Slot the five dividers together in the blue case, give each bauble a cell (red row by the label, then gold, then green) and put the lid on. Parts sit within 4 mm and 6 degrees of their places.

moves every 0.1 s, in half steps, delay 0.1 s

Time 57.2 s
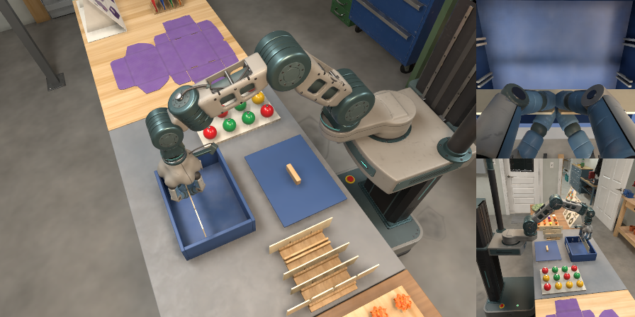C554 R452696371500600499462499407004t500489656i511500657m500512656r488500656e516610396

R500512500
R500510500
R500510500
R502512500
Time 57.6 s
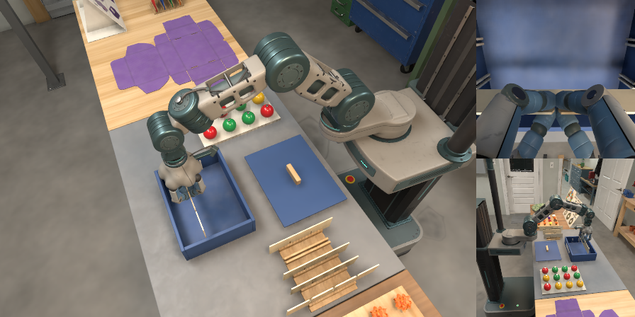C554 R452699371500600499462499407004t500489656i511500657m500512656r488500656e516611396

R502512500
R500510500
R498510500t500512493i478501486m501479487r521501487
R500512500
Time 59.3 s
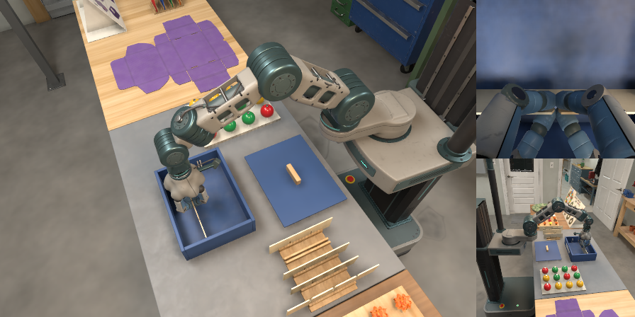C554 R452713371501600499462499407004t500489656i511500657m500512656r488500656e512615394

Ri478501486m501479486r521501487
Ri478501486m501479486r521501487
Rt500511494i479501487m501480488r520501488
Rt500506497i489500494m501490495r510500495
R500500500t500499500i501500500m500501500r499500500
Rt500498500i502500500m500502500r498500500
R500500500t500496500i504500500m500504500r496500500
Rt500494500i508500500m500506500r494500500
Rt500493500i509500500m500507500r493500500
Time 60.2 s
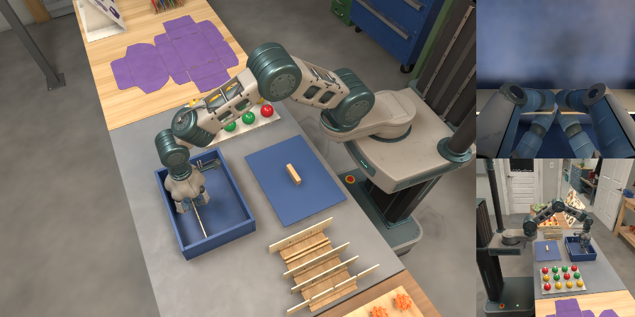C554 R452714371500600499462499407009t500486656i513500657m500515657r485500657e512615394

Rt500496501i505500501m500503501r497500501
R500482500t500496501i504500501m500504501r496500501
R500454500m500502501
R509426495r498500500
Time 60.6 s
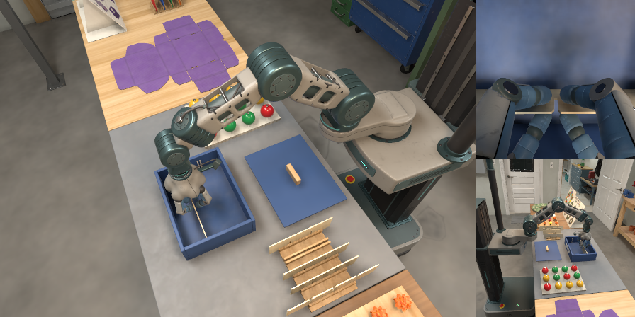C554 R452712371500600499462499407022t500480657i521500658m500521657r479500657e512615394

R522412487i501500500
R544430471500510500500
R566466456500522498500
R577492449500532498500
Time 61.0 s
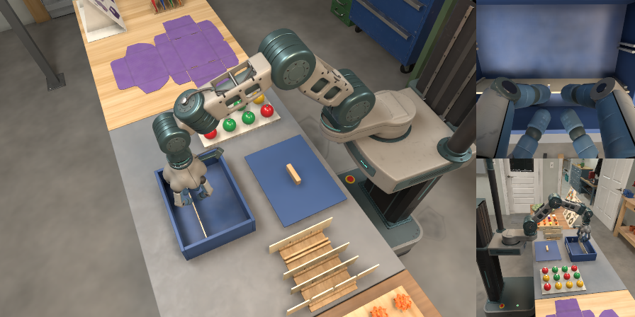C554 R457697368500600498460498408025t500478657i522500658m500522658r478500657e520607395

R574500453502538498500
R570500456502538498500
R568500456500538500500
R568500456500538500500
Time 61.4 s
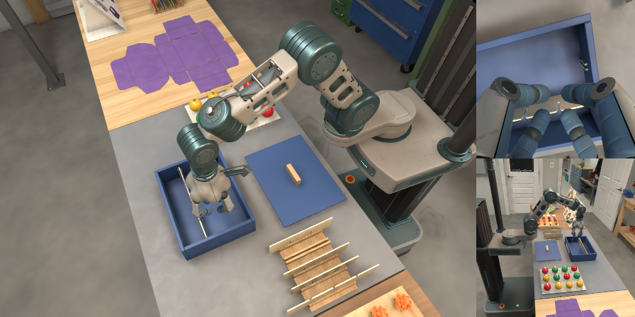C554 R472696358500600499438499422025t500478657i523500658m500522658r478500657e530601390

R570500456500540498500
R568500456500540498500
R568500456500538498500
R568500456500538500500
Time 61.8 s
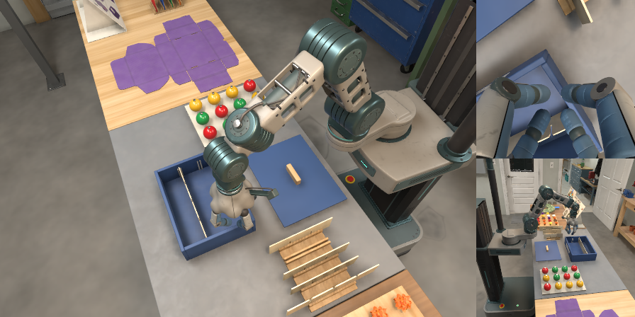C554 R487696348500600499418499443025t500478657i523500658m500522658r478500657e540597385

R568500456500538500500
R568500456500538498500
R568498456500538498500
R568500456500540500500
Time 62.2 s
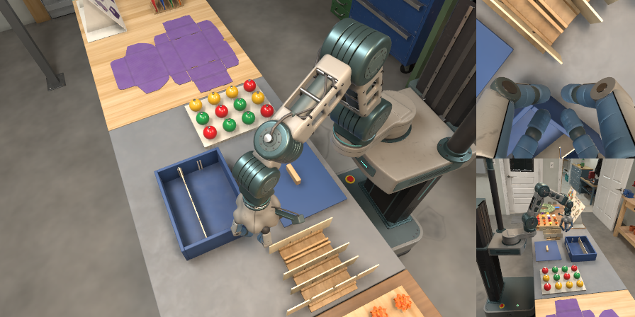C554 R501696338500600500405499468025t500478657i523500658m500522658r478500657e548595380

R568500456500540500500
R568500456500538500500
R568500456500538498500
R568502456500538498500
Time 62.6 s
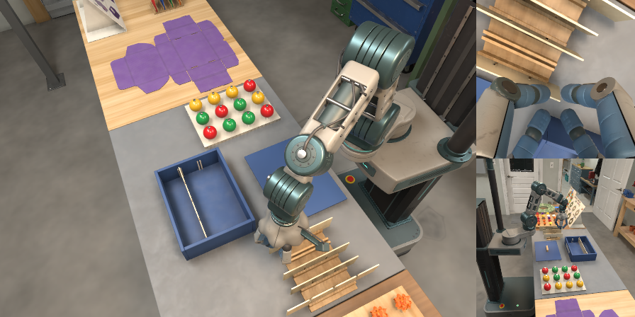C554 R516696329499600500400499497025t500478657i523500658m500522658r478500657e557594376

R568502456500538500500
R572504454500538500500
R576506453498536500500
R570508454498528500500
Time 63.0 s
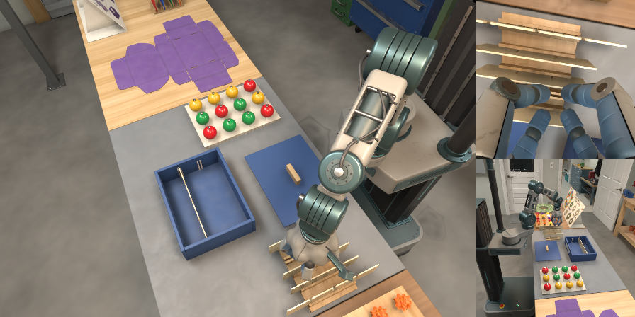C554 R530696319500600500403499525025t500478657i523500658m500522658r478500657e565593370

R557506461500514500500
R537504474
R517502490
hold
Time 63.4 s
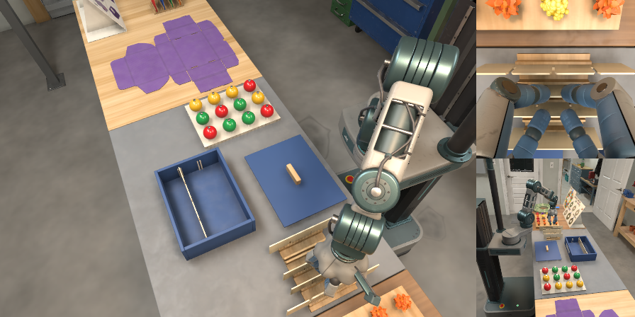C554 R543698311499600501407499537025t500478657i523500658m500522658r478500657e571594365

hold
R500502498
R505516489
R511532477
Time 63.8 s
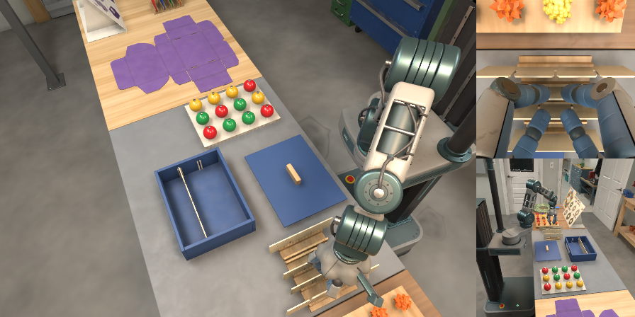C554 R543698311500600500407500537025t500478657i523500658m500522658r478500657e571594365

R511550477
R506560485
R503554494
R500540498498500500500
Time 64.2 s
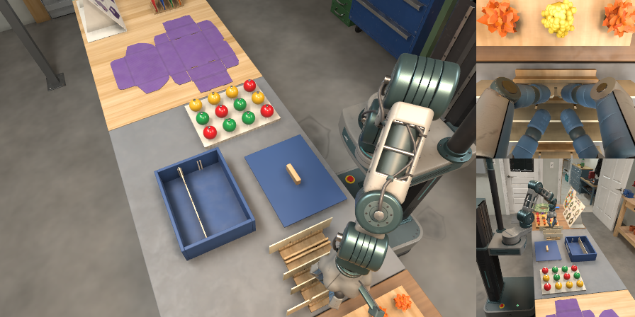C554 R545708306500600501407500537025t500478657i523500658m500522658r478500657e569597357

R500520500
R500506502
hold
hold
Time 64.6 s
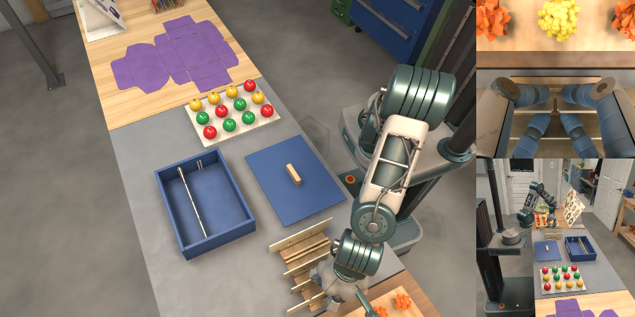C554 R545713306500600500407500537025t500478657i523500658m500522658r478500657e568599355

Rt500505500i494500500m500495500r505500500
hold
Rt500505500i494500500m500495500
Rt500505500i494500500m500494500r505500500
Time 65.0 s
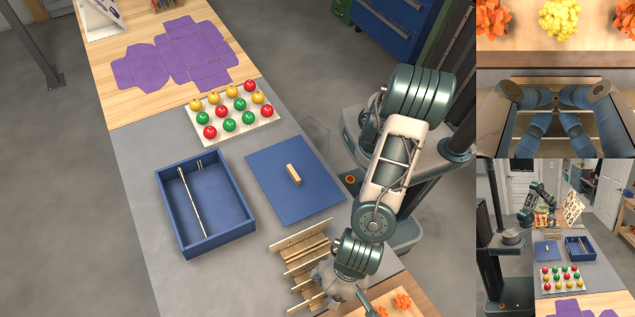C554 R545713306500600500407500537017t500482657i518500658m500518658r481500657e568599355

Rt500505500i494500500m500495500r505500500
Rt500505500i494500500m500494500r505500500
Rm500499499r505500500
Rt500503498i494500497m500494497r505500498
Rt500509495i485500491m500485491r513500492
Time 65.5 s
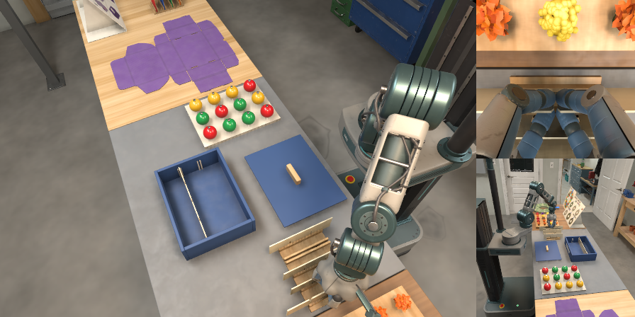C554 R545713306500600500407500537008t500487658i513500659m500514659r486500658e568599355

Rt500514491i477500485m500477486r521500486
Rt500515491i476500484m500476485r522500485
Rr521500487
Rt500513492
